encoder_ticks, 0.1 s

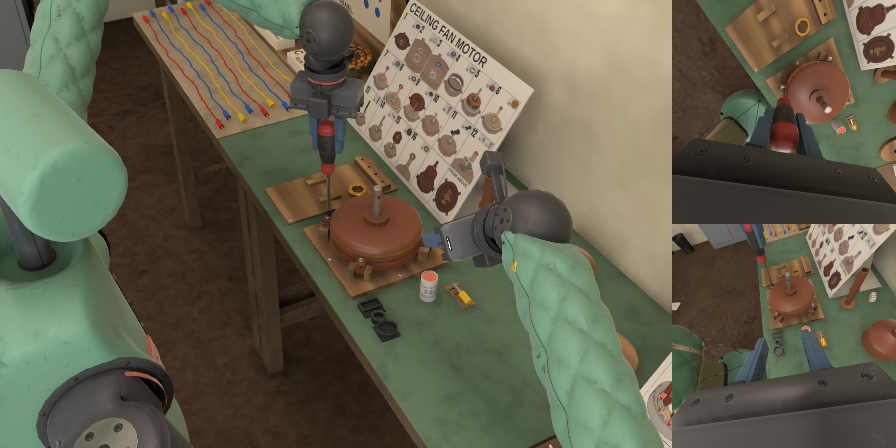R joints 108 61 -89 128 -53 51 -27, 576 -96 243, 2 77 -64, 100 -2 0, 46. L joints 142 53 -122 129 119 -82 110, 549 217 214, 1 1 -100, 70 -71 0, 29. Torso joints 444. Camera 59 -757 963, 35 68 -65, 89 -46 -1
3274,2746,1037,3506,1448,2632,1744,46,3666,2647,655,3516,3403,1118,3300,29,444

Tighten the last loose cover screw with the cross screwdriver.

3275,2747,1037,3507,1448,2632,1745,46,3673,2647,661,3512,3413,1108,3309,0,444
